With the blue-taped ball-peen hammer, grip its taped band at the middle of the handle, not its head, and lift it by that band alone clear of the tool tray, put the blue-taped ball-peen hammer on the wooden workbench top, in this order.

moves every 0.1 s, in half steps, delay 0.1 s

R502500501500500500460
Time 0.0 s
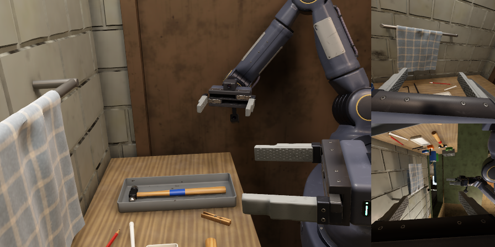C520 R523560445471507404596504472110e589496494 L520548339405507529529496596110e622498366

R497504496504496504460
R492510494513490509460 L502498501
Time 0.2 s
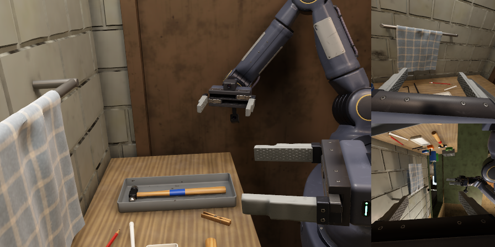C520 R523560445472507404596504472110e589496494 L520548339405507529529496596110e622498366

R486516488521484515500
R482522487529478522460
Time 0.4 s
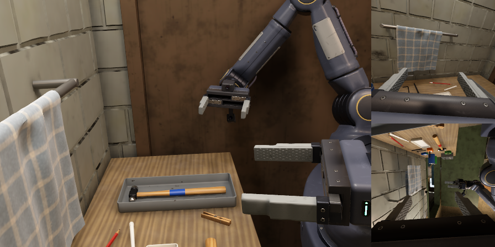C520 R521562444475512404597509476087e587496493 L520548339405507529529496596110e622498366

R481526484536472527460
R479528485538470530500
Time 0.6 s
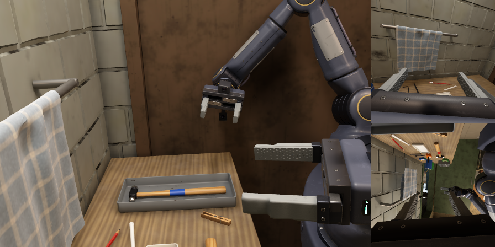C520 R519564442483521404597519486064e585496492 L520548339405507529529496596110e622498366

R480528486540470531500
R479528487542468532500
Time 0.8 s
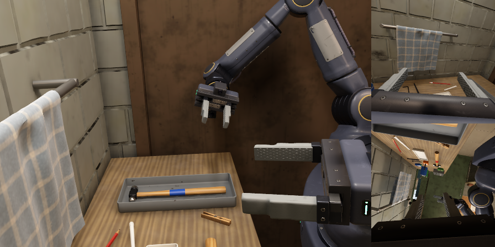C520 R517567441490532406595531500040e582497490 L520548339405507529529496596110e622498366

R480528490543468530500
R479528492541470530500
